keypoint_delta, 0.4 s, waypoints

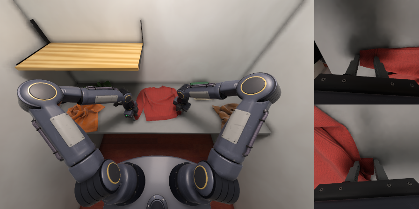R 171 652 445, 5 100 7, 77 0 -64, 35. L -160 654 394, 10 99 -2, 22 0 98, 36. Base. Head 0 52. Camera 1469, 0 79 61, 100 0 0

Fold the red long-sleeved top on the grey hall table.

R496504503516500488488499511 L501502505496500481504499516 B500500500 E501499
